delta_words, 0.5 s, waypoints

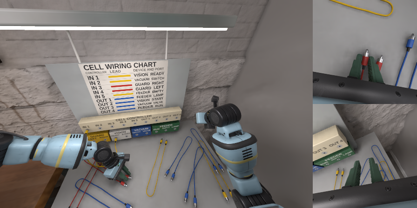R 238 392 416, 1 75 66, 100 0 -1, 21. L -157 626 241, 41 90 -12, -27 -1 -96, 16. Base. Head 0 34. Camera 642, 0 56 83, 100 0 0

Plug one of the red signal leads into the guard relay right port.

R right 0 L up 16 close 16 B500500499
